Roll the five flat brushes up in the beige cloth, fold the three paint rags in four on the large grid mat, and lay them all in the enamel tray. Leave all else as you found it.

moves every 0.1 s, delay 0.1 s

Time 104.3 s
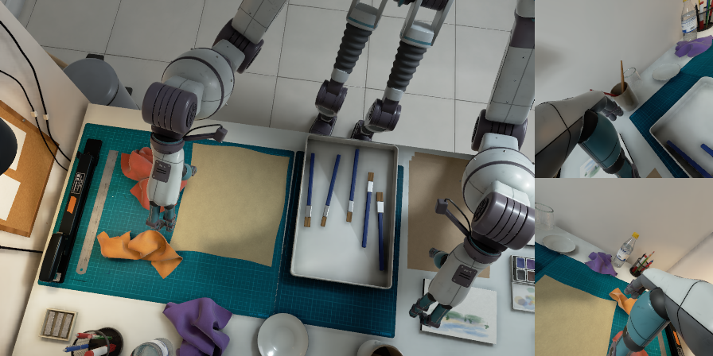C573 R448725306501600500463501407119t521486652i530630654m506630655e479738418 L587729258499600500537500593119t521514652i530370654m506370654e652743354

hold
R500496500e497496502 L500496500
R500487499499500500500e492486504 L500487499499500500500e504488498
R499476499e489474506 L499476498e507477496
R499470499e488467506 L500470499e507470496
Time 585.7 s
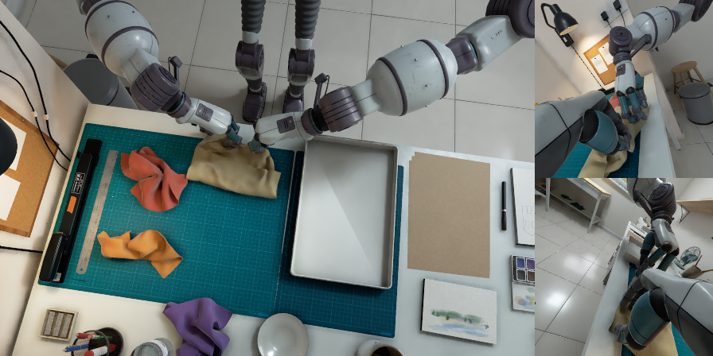C573 R466755359502600499595498468035t522533651i530586654m506592654e379703459 L494745349471596501593528525000t520451654i530440654m506438655e637677398

Rt500504500i500497500m500495500
R498501501t500504500i500497500m500495500
R498501501t500504500i500496500m500495500
R497501501t500504500i500496500m500495500
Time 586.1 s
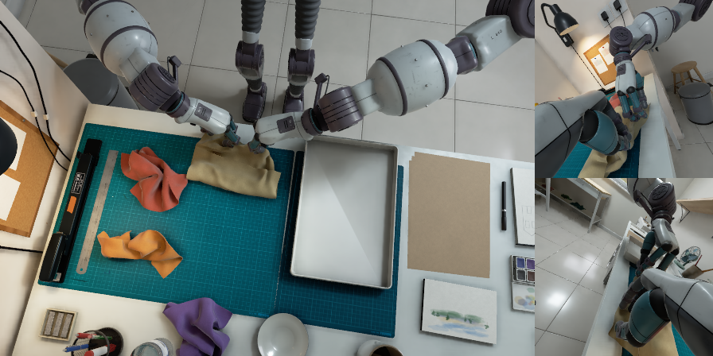C573 R465755359501600499595498468027t522537651i530582654m506587653e379702459 L494745349471596501593528525000t520451654i530440654m506438655e637677398

Rt500504499i500496499m500495500
R498501500500500499500t500504499i500496499m500495500
R498501500t500504499i500496499
R498501501m500497500
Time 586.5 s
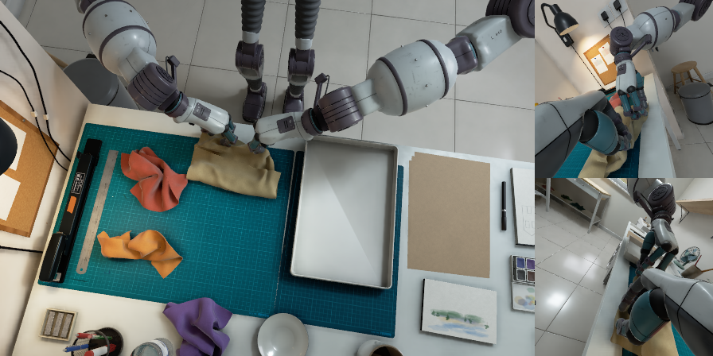C573 R464755360502600499595498468016t523543651i530577653m506582653e378702460 L494745349471596501593528525000t520451654i530440654m506437655e637677398

R498501501t500502500i500498500m500497500
R498501501t500502500
R498501501t499493503i500504502m500499501
Rt499496503i500502502m500497501
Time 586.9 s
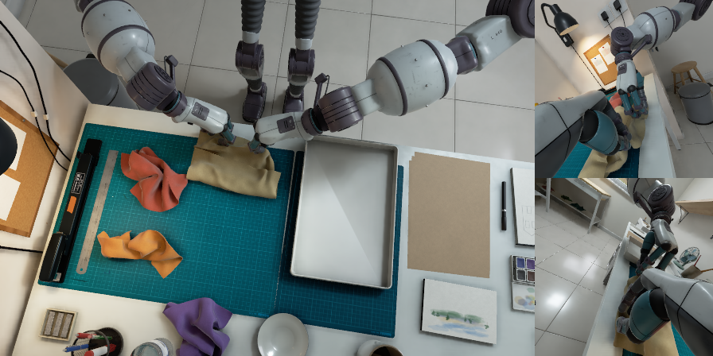C573 R464755360502600499595497468011t523545651i530574653m506579653e378702461 L494745349471596501593528525000t520451654i530440654m506438655e637677398

R499501500t499498502i500500502
R499501500t500503500i500497500m500496500
Rt500505500i500495500m500501500
Ri500495500
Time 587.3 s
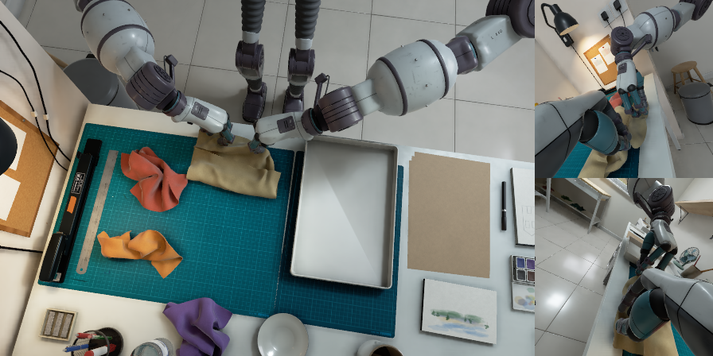C573 R463755360502600499595497469014t522542653i530575655m505578654e377701461 L495745349471596501593528525000t520451654i530440654m506438655e637677398

Rt499504500i500495500
Rt499504500i500494500
Rt500504500i500494500
Rt500504500i500494500
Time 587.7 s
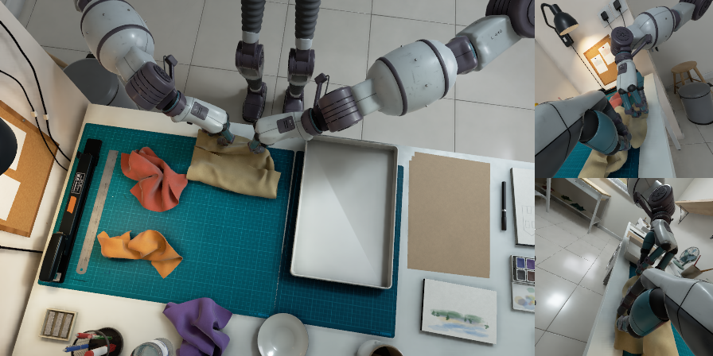C573 R463755360502600499595497468007t521547653i530569655m505579654e377701461 L494745349471596501593528525000t520451654i530440654m506438655e637677398

Rt500504500i500494500
Rt500504500i500494499
Rt500506500
R500499499t501505498m500500501
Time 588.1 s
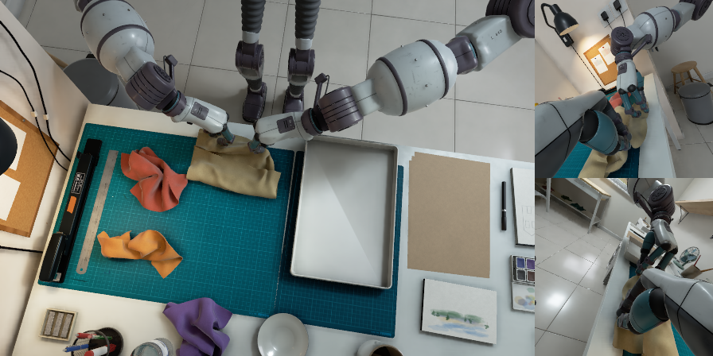C573 R463755360502600499595497468001t521549654i530564655m505579654e377701461 L494745349471596501593528525000t520451654i530440654m506438655e637677398

R500498499t501510497i499492498m500498500
R500497499t502514495i499489496m500496499
R500496499t502514495
R499493498501501499500
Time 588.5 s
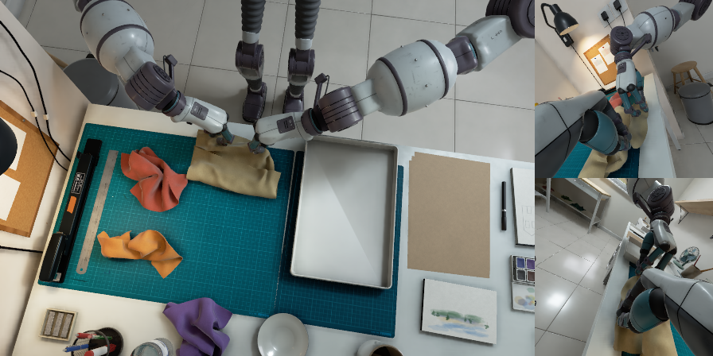C573 R463755360502600499595498468000t520552653i530564655m506576654e377701460 L494745349471596501593528525000t520451654i530440654m506438655e637677398

R499491497502501497500
R499491496502501497500
R499492496502501497500
R499492497502501497500t502511496i499492496
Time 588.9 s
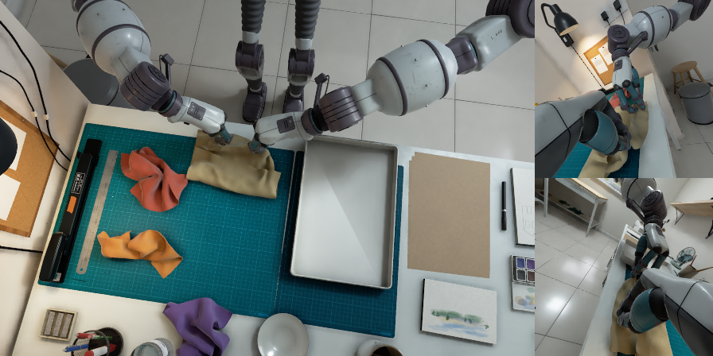C573 R463751359505600501594496467000t520553653i530564655m506575653e377701459 L494745349471596501593528525000t520451654i530440654m506438655e637677398

hold
Rt502506499i500496498m500501501
Rt502501499i500498499m500502501
R500500499t501500499i500498499
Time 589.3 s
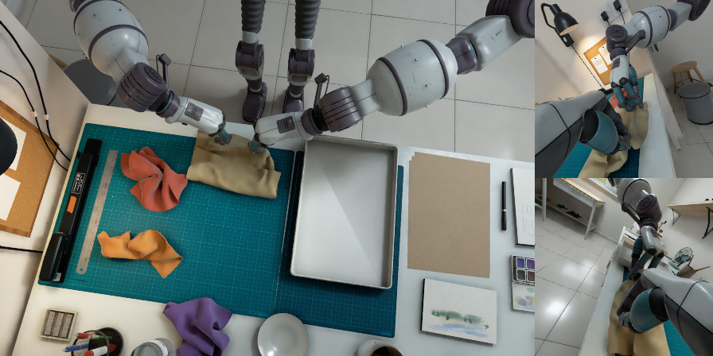C573 R463749358508600503594494466000t520553653i530565655m505575653e377700459 L494745349471596501593528525000t520451654i530440654m506438655e637677398

R500500498499498501500t501496499i500502499m500500501
R500500496499497502500t501494500i500505500m500495500
R500500496499496502500t501490500i500511501m500497500
R500500496500496502500t500493501i500506501m500498500
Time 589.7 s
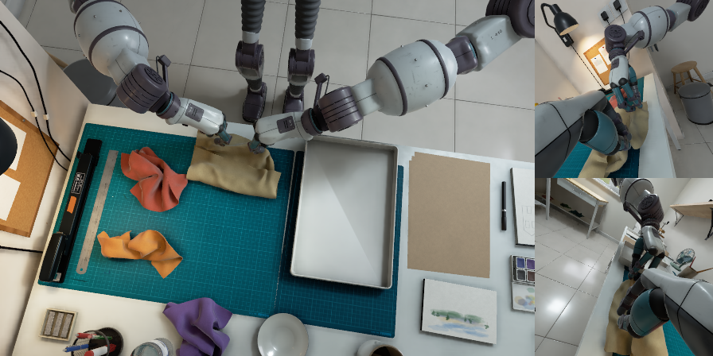C573 R463749357506600502595495469003t521548652i530569655m505574654e377700457 L494745349471596501593528525000t520451654i530440654m506438655e637677398

R500501496499497502500t500492501i500506500m500503500
R500501496499497502500t500497500i500502499m500502500
R500500496499497502500t501495500i500504499m500505500
R499500496499496502500t501499500i500501500m500502500
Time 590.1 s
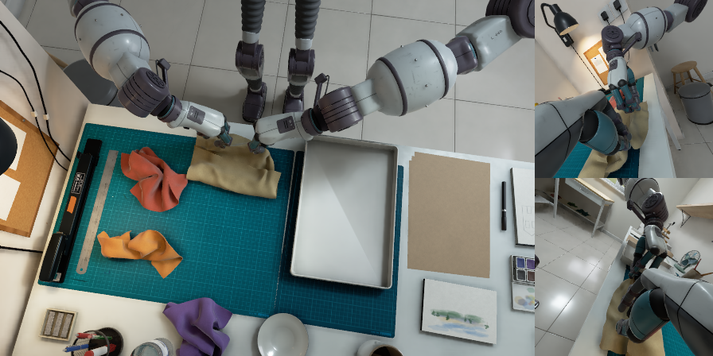C573 R462750356504600501596497473015t521540653i530576655m505575654e377700455 L494745349471596501593528525000t520451654i530440654m506438655e637677398

R499501496499496503500t500496500i500504500m500504500
R500502497500497502500t500494500i500506500m500506500
R500504498500498501500t500490500i500510500m500510500
R500507500t500489500i500511500m500511500
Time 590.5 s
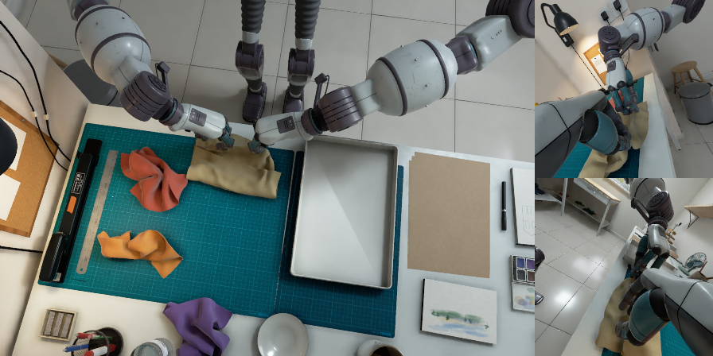C573 R462750354500600500598500479026t521535653i530581654m505581654e378699451 L494745349471596501593528525000t520451654i530440654m506438655e637677398

R500508500500499500500t500489500i500511500m500511500
R500507500t500490500i500509500m500509500
R500507500500499500500
R500508500500499500500m500504500
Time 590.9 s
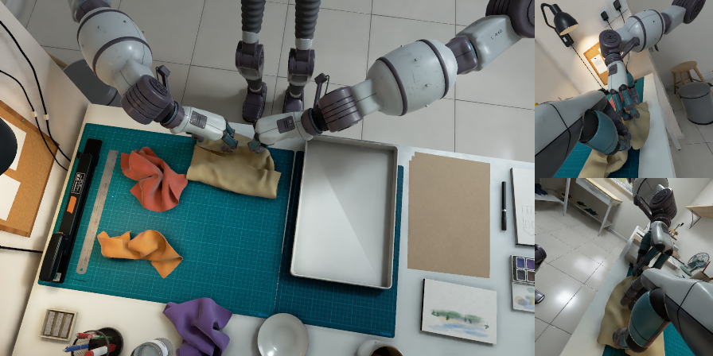C573 R462753354500600500598500480052t521522653i530594655m505595654e379700451 L494745349471596501593528525000t520451654i530440654m506438655e637677398

R500508500500498500500m501502500
R500506500m501500500
Rm500499500
hold
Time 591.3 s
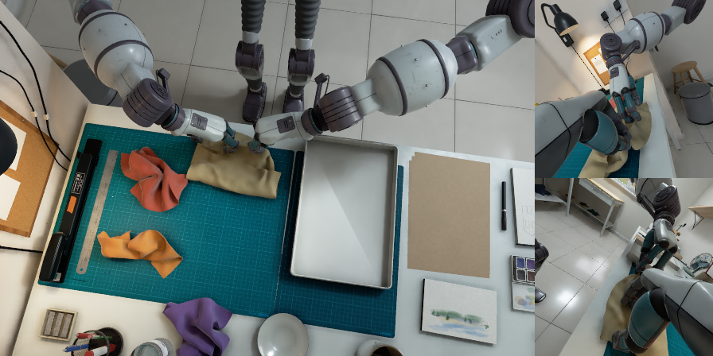C573 R462755354500600500598500482056t521520653i530596655m506597654e379700451 L494745349471596501593528525000t520451654i530440654m506438655e637677398

hold
Ri500501500
Rt500503500i500498500m500497500
Rt500504500m500499500
Rt500509500i500495500m500498500
Rt501513499i500492499m500497499
Ri500492499
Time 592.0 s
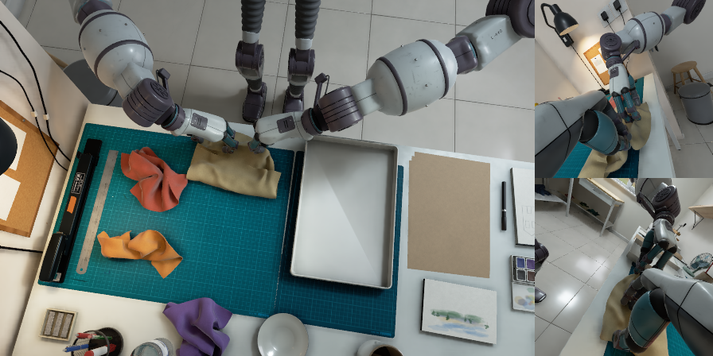C573 R462755354500600500598500482053t521521653i530595655m506595654e379701451 L494745349471596501593528525000t520451654i530440654m506438655e637677398

Rt501511498i500493499m500496499
Rt501510499i500495500m500496500
Ri500496500m500496500
R501502500t500505499i500496499m500496500
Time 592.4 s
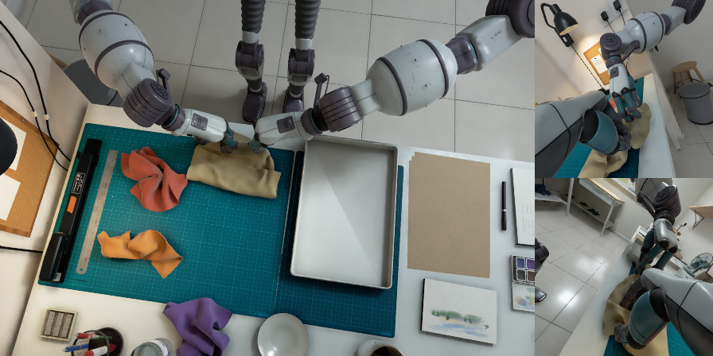C573 R462755354500600500598500482033t522534652i530586654m506589653e379701451 L494745349471596501593528525000t520451654i530440654m506437655e637677398

Rt500504499i500495499m500496500
hold
Rt500504500i500496500m500497500
Ri500496500
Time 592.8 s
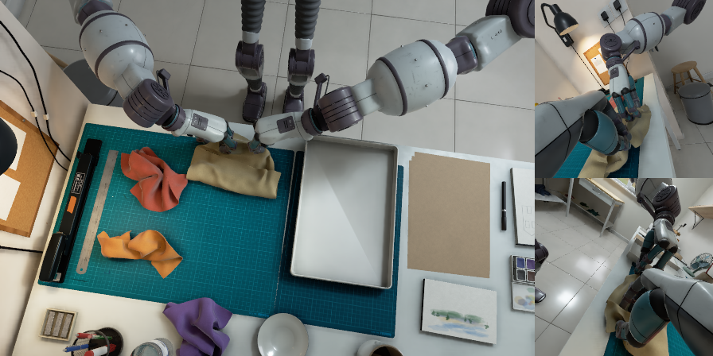C573 R463755354500600500598500482026t522538651i530582653m506586653e380701451 L494745349471596501593528525000t520451654i530440654m506437655e637677398

Rt500503500m500497500
Rt500503500i500495500m500497500
Rt500503500m500497500
Rt500504499i500494499m500497500
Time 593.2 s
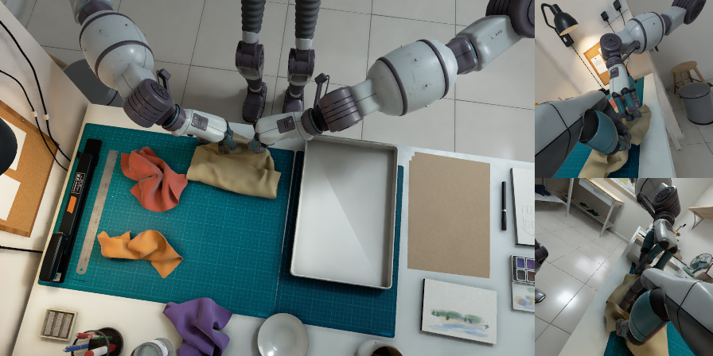C573 R463755354501600500598499482019t523542651i530581654m506582653e380701451 L494745349471596501593528525000t520451654i530440654m506437655e637677398

R500502500i500494499m500497500
Rt500503500i500494499m500497500
Rt500502500
Rt500502500i499495499m500498500
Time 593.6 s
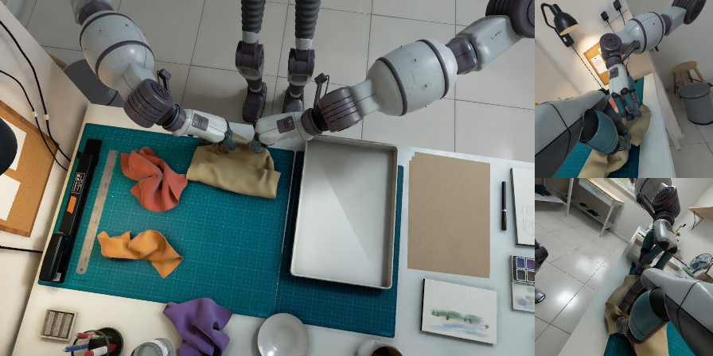C573 R463755354501600500598499482012t523545651i530577654m506579654e380701451 L494745349471596501593528525000t520451654i530440654m506437655e637677398

Rt500503500i499494499m500497500
R500502501
Rt500503500i500495499
Rt500503499i500494499m500497499
Rm500497499
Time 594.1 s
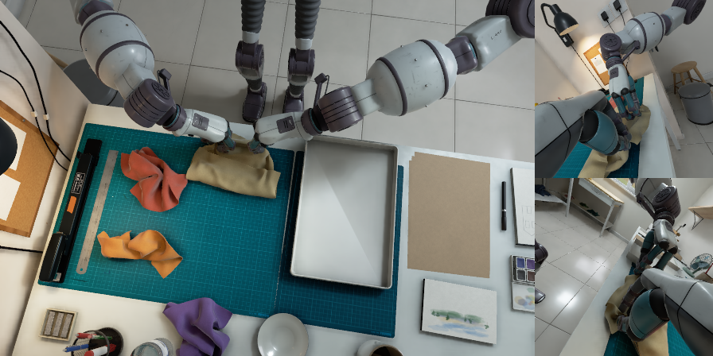C573 R463755354501600500598499482006t523548651i529574654m506576654e380701451 L494745349471596501593528525000t520451654i530440654m506437655e637677398

hold
Rt499501500m500498500
Ri500495498
Rt500502500m500498500
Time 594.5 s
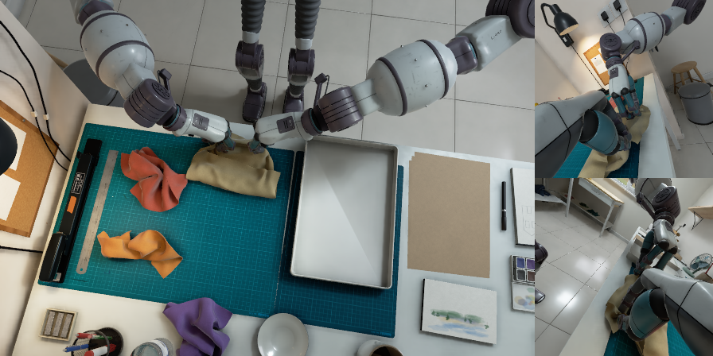C573 R463755354501600500598499482002t523550650i529573654m506574653e380701451 L494745349471596501593528525000t520451654i530440654m506437655e637677398

Ri500495499
hold
Ri500496499
Rt500503500i500496499m500498500
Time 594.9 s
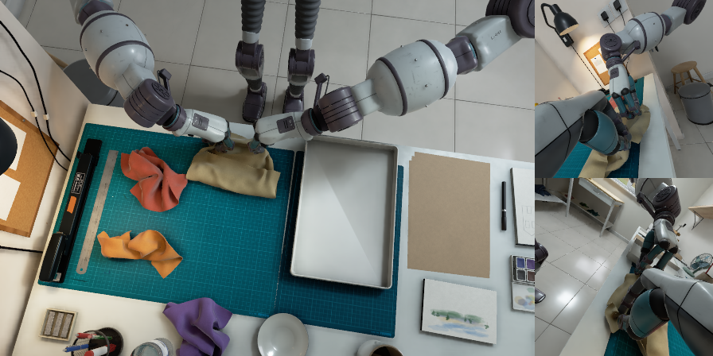C573 R463755354501600500598499482001t522551650i529571653m506573653e380701451 L494745349471596501593528525000t519451654i530440654m506437655e637677398

Rt500503499
Ri500495499
Rt500504499m500498500
hold
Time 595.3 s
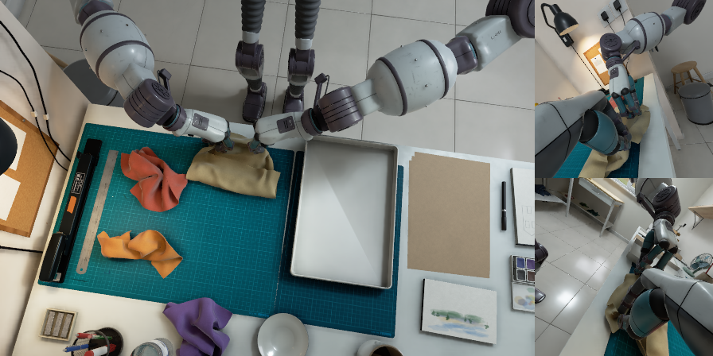C573 R463755354501600500598499482000t522551651i529570654m506571653e380701451 L494745349471596501593528525000t519451654i530440654m506437655e637677398

Rm500498499
Rt501505498i500494498m500498499
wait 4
R498499500500501500500
R498496500500501499500
R497494499499501498500
R497493499499501497500
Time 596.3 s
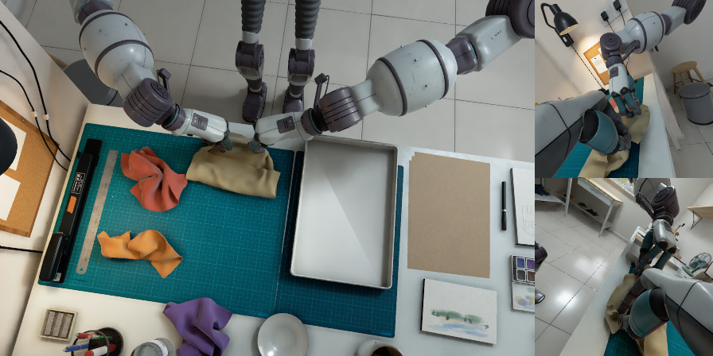C573 R463755354501600500598499481000t522551651i530570654m506570653e379701451 L494746349471596501593528525000t519451654i530440654m506437655e637677398

R496492499500502497500m500499500
R496492499502503497500
R495492500503503496500
R495492500502503496500
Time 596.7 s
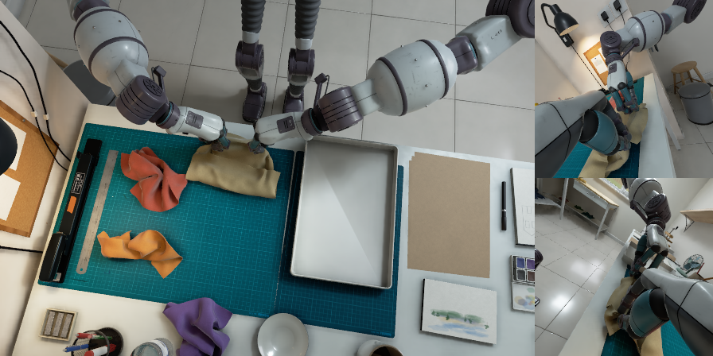C573 R462752353505600499598495479000t522551651i530570654m506570653e378700453 L494745349471596501593528525000t519451654i530441654m506437655e637677398

R494492499502503496500
R495492499502503496500
R495493500502503496500
R495493500502503497500t501505499
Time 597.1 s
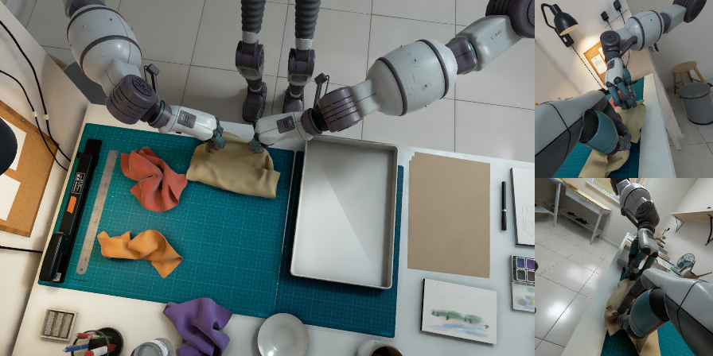C573 R460748353512599503596490474000t522551651i530570654m506570654e377699454 L494745349471596501593528525000t519451654i530441654m506437655e637677398

R497495500502502498500
hold
hold
Rm500498499
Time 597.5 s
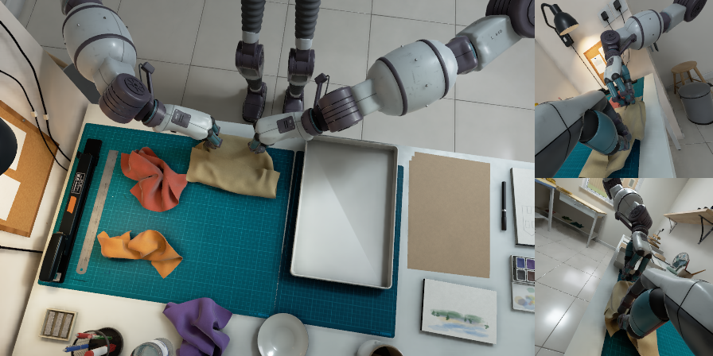C573 R459746353515599505595487471000t522551651i530570654m506569653e376699455 L494745349471596501593528525000t519451654i530441654m506439654e637677398

R500500500 Lt503498499i500495501m500497500
Li500495501
Lm500497500
hold
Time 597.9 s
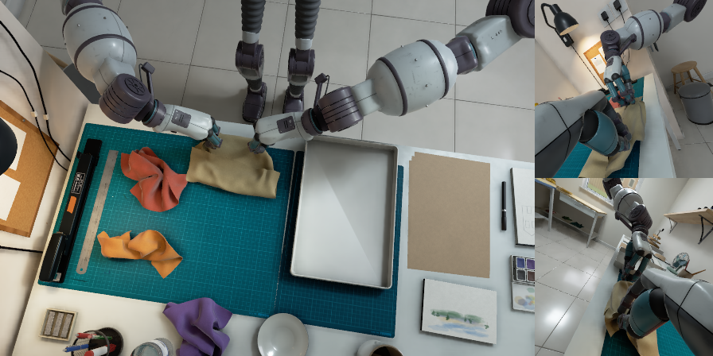C573 R459746353515599505595487471000t522551651i530570654m506569653e376699455 L494745349471596501593528525000t519452654i530439654m506437654e637677398

Lt502496499i500497500
hold
Li501497500
Li501496500
Li501496500
Li500496500
Lt502497499i500496500
Li500496500
hold
Lt502496499i501496500
Li501496500
Li501496500
Li500496500
Li500496500
Li500496500
Lt501497499i501496500
Li501496500
Li501496500
Lt501496499i500496500m500501500
Li500496500
Li500496500
Li501496500
Lt502497499i501496500
Li501496500
Li500496500
Li500496500
Lt501496499i500496500
Li501496500
Li501496500
Li501496500
Lt501497499i500496500
Li500496500
Li500496500
Li501496500
Lt501496499i501496500
Li501496500
Li500496500
Li500496500
Li500496500
Li501496500
Li501496500
L500499499i501496500
R499498496502500500500 L500495496503501499500i500496500
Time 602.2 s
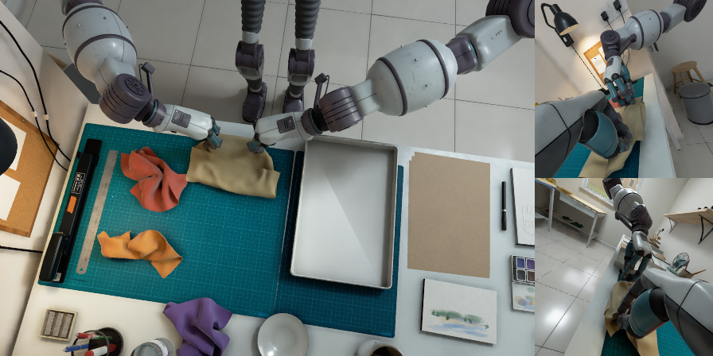C573 R459746353515599505595487471000t522551651i530570654m506569653e376699455 L494745349471596501593528525000t519452653i531439654m506437654e637677398

R498496493505500499500 L499490491506503497500i500496500
R498495490507499499500 L499487488508504496500i500496500
R498496490508499499500 L499488488508504496500i501496500
R498495489508499499500 L499488489508503496500t501497499i501496500
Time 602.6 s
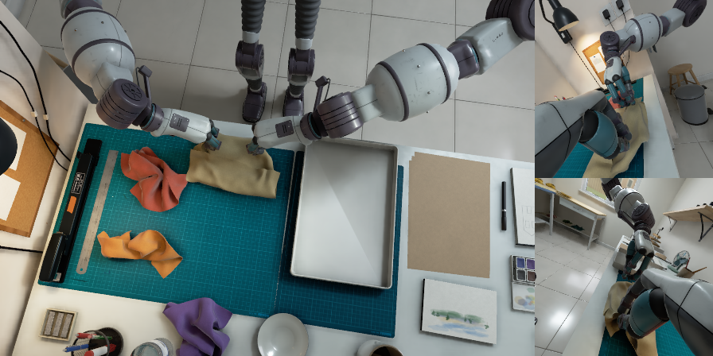C573 R458744351515598510595488471000t522551651i530570654m506569653e377698451 L494742346474596508594523523000t519452653i530439654m506437654e634675393

R498494490507500499500 L499487488508503496500i501496500
R498494490508500498500 L498488487509504497500i500496500
R498494488508499498500 L499490485509504498500i500496500
R498495486509499499500 L498491483509504498500i500496500
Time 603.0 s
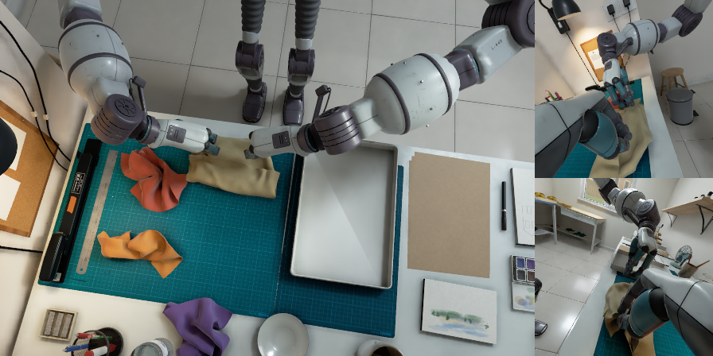C573 R458742348517597520595489470000t522551651i530570654m506569653e380698443 L494738343479596519596517521000t519452653i531439654m506437654e629672386

R498495486509499499500 L498491483510503498500i501496500
R497495487509500499500 L498491483510503498500i501496500
R497494487508500499500 L499492484509503498500i501496500
R498494487508500499500 L498492485508503498500i500496500
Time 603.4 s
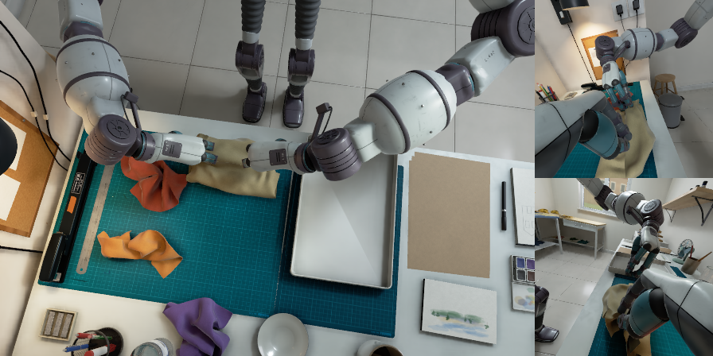C573 R457740342519592534595491470000t522551651i530570654m506569653e384696433 L494733336483592534598511518000t519452653i531439654m506437654e622672380

R498495487508500499500 L499494486508503498500i500496500
R498496487508500499500 L498496486509502498500i500496500e481495485
R498496487508500499500 L498496486509502498500i501496500
R498495487508500499500 L498494486508502498500i501496500
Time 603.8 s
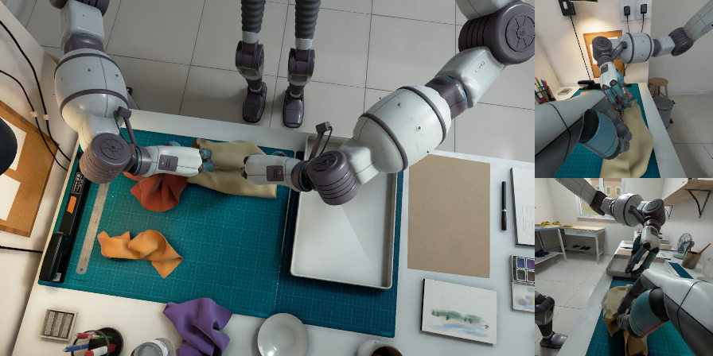C573 R456738338521587544595493469000t522551651i530570654m506569653e388695425 L493730331487588546599507515000t519452653i530439654m506437654e615671375

R499496488507500499500 L498495487507502498500i501496500
R499497492504500500500 L499497491505501498500i500496500
R500499497502500500500 L500499497502501499500i500496500
Li500496500
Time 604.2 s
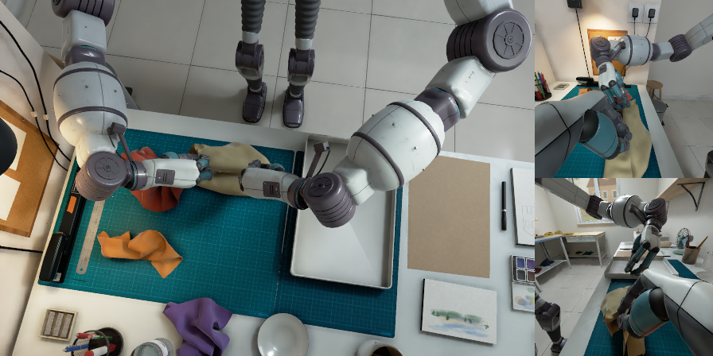C573 R455736333522582552595494469000t522551651i530570654m506569653e392693418 L493728326490583554599503513000t519452653i531439654m506437654e607670370

Li501496500
Li501496500
Li501496500
Li500496500
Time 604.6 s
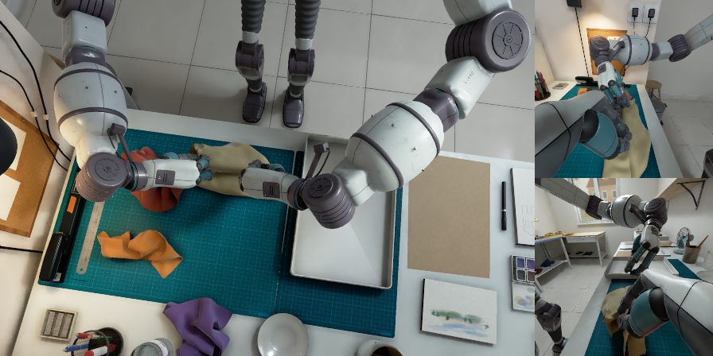C573 R455736333522582553595495469000t522551651i530570654m506569653e392693417 L493728326491583555599503512000t519452653i531439654m506437654e607670370

Li500496500
Li500496500
Li501496500
Li501496500
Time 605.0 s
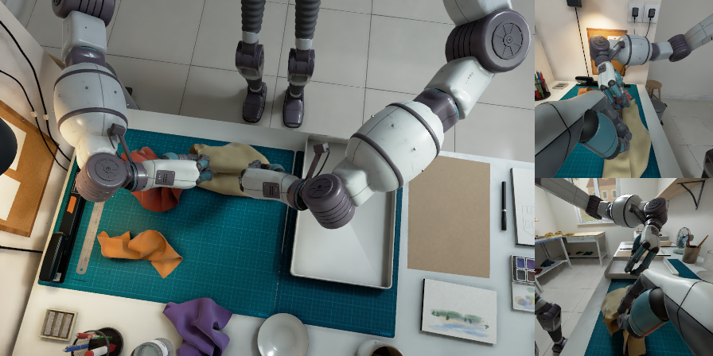C573 R455736333522582553595495469000t522551651i530570654m506569653e392693417 L493728326491583555599503512000t519452653i530439654m506437654e607670370

Li501496500
Li500496500
Li500496500
Li500496500
Li501496500
Li501496500
Li501496500
Li500496500
Li500496500
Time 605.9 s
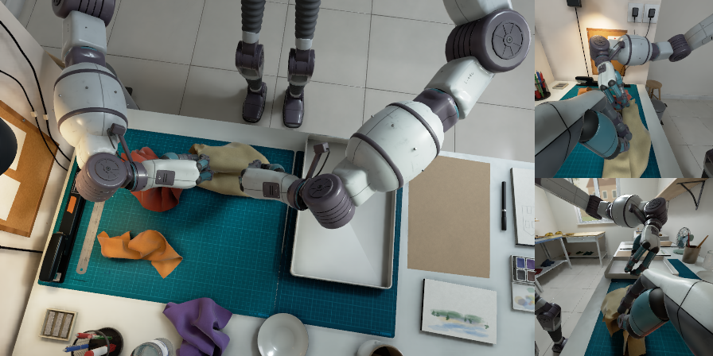C573 R455736333522582553595495469000t522551651i530570654m506569653e392693417 L493728326491583555599503512000t519452653i531439654m506437654e607670370

Li500496500
Li501496500
Li501496500
Li501496500
Li500496500
Li500496500
Li500496500
Li501496500
Li501496500
Li501496500
Li501496500
Li500496500
Li500496500
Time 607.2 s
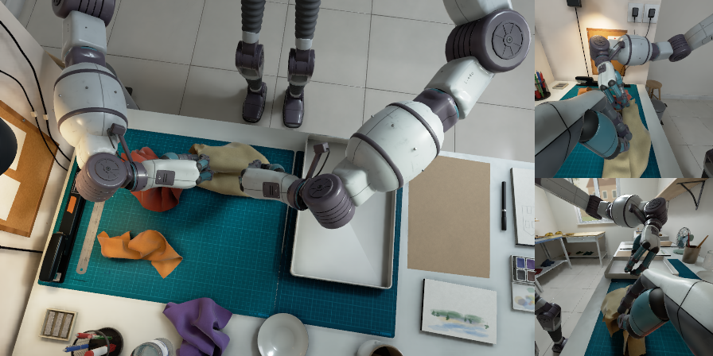C573 R455736333522582553595495469000t522551651i530570654m506569653e392693417 L493728326491583555599503512000t519452653i531439654m506437654e607670370

Li500496500
Li501496500
Li501496500
Li501496500
Li500496500
Li500496500
Li500496500
Li501496500
Li501496500
Li501496500
Li500496500
Li500496500
Li500496500
Li501496500
Li501496500
Li501496500
Li501495500
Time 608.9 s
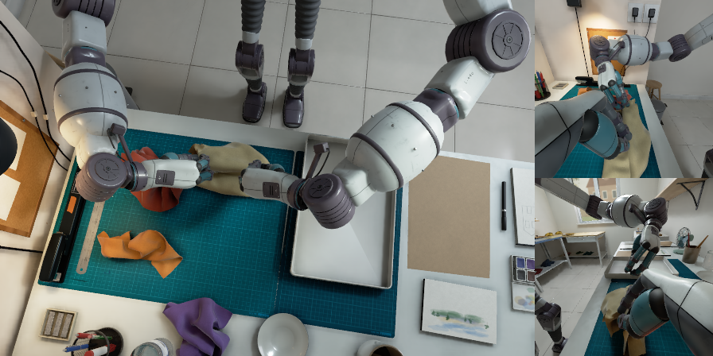C573 R455736333522582553595495469000t522551651i530570654m506569653e392693417 L493728326491583555599503512000t519451653i531439654m506437654e607670370

hold
Lt501497499i500497500
R500500499 L500500501499499500500i500499500
R499500497501500499500 L502500505496495500500t501500500i499499500m500498500
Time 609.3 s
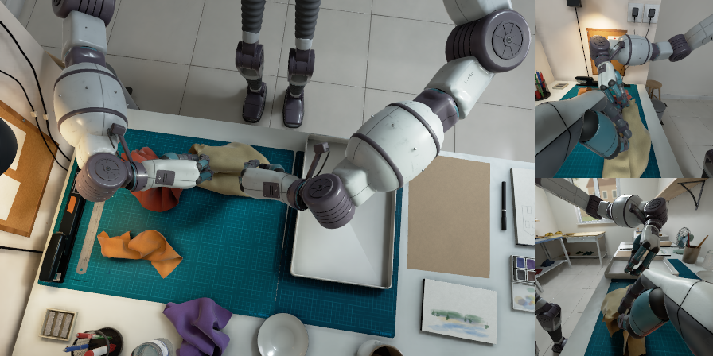C573 R455736333522582553595495469000t522551651i530570654m506569653e392693417 L493728326491583555599503512000t519450652i532435654m506436654e607670370

R499500494503500499500 L505501510493492501500t500504500i499497500m500496500
R500500493504500500500 L507501513492490501500t500509501i500492501m500492501
R500501493503500500500 L506500513491490501500t500505501i500496500m500496500
R499501493503499500500 L505500513491490501500t501505501i500495500m500495500
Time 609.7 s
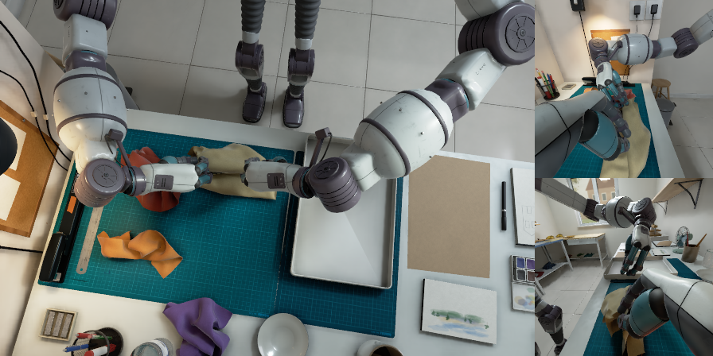C573 R455736331523580556595495469000t522551651i530570654m506569653e394692414 L494729329486587547598504521001t519453652i531431655m506432655e616669375

R498501492503500500500 L505501513492490501500t501502500
R499501492503500500500 L506501513492490501500t501505500i499495500m500494500
R499502493503500500500 L506500513491490502500t501501500i499499500m500498500
R500501493503500500500 L505501514491490502500t501504500i499496500m500496500e524493516
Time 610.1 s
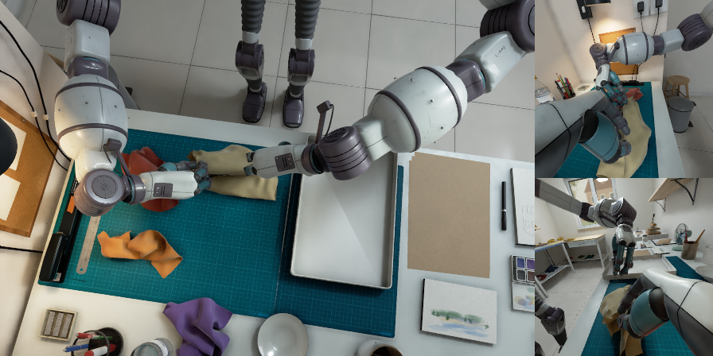C573 R454736328523577559595496469000t522551651i530570654m506569653e397690410 L496729333479592534594508534011t520458653i531426655m506427655e627668382

R500501493503500500500 L505502514492490501500t501501500i500498500m500498500
R499502493503500500500 L504503513492488500500t501505500i500495500m500495500
R499504493 L503507514493487500500t500501500i500499500m500498500
R499505493502500500500 L502507515493487500500t500504500i500496500m500496500
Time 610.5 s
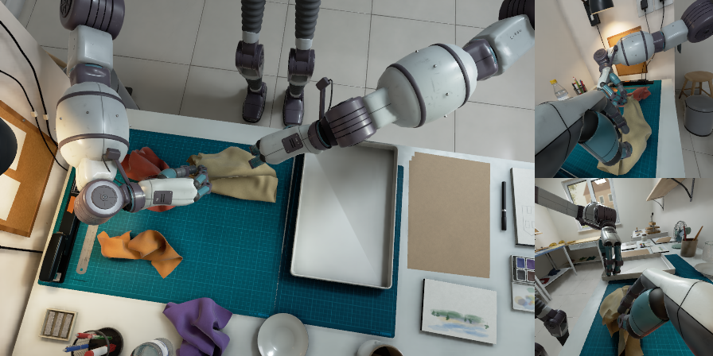C573 R454737326523574563595497468000t522551651i530570654m506569653e400689406 L498730338474595519587514547018t521461653i530423655m506423655e637666388

R499504493 L501506514493487499500t500502500i500499500m500498500
R499504494502500500500 L502507514493487499500t500505500i500495500m500495500
R499504494 L502507514493487499500t500501500i500499500m500499500
R499504493501500500500 L502507514493487499500t500504500i500496500m500496500
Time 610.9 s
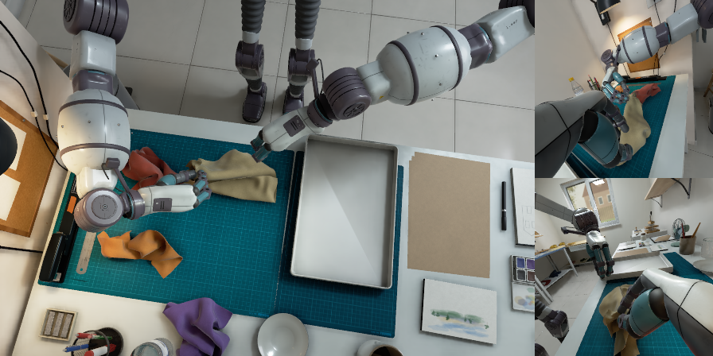C573 R454738323524572565595497468000t522551651i530570654m506569653e403687402 L498733344473596505577519561025t521465653i530419655m506419655e640672398

R499504493502500500500 L502507514493487498500t500502500i500498500m500499500
R499505494 L502508514493487498500t500505500i500495500m500495500
R500504494501499500500 L502507512493488499500t500507500i500493500m500493500
L501505507496492499500t500510500i500490500m500490500
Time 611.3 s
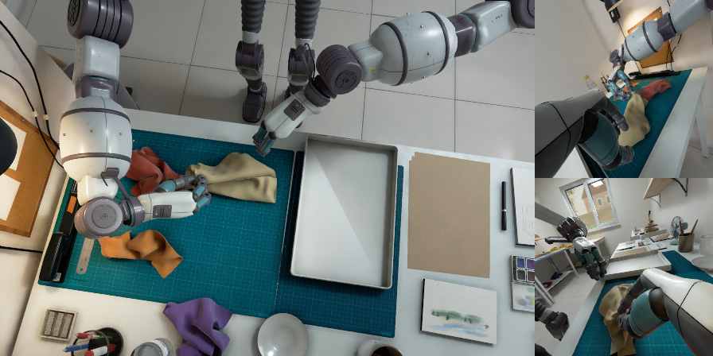C573 R454740321524570567595498468000t522551651i530570654m506569653e407685398 L499735349474596491565524572033t521468653i530415655m506416655e640684410

L501502502498497499500t500509500i500491500m500491500
L500501499
hold
hold
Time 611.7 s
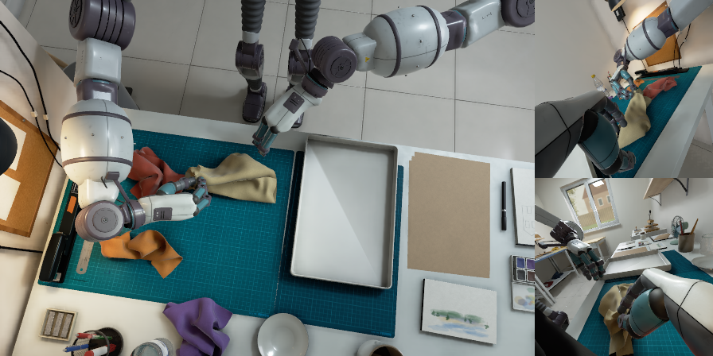C573 R454741320524570567595498469000t522551651i530570654m506569653e408685397 L500736350476596486560526575054t521479653i530405655m506405655e639688414

R500500500
R500500500501501500500
Li500501500m500501500
L495502498501504498500
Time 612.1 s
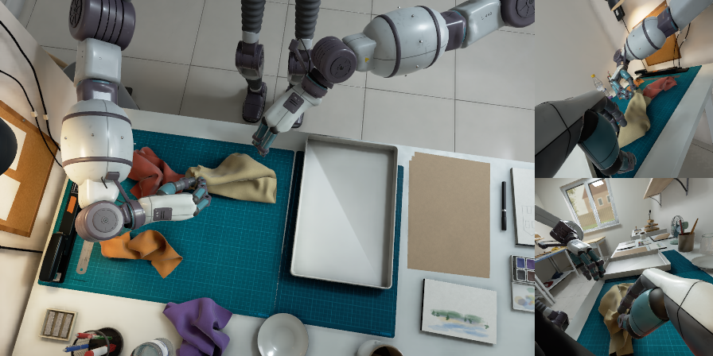C573 R454741320524570567595498469000t522551651i530570654m506569653e408685397 L500736350476596486560526575055t521479653i530404655m506404655e639688414

L489504495501510496500t500499500e493489475
L484504493501514494500
L483504492502515493500i500501500
L483504493502515493500
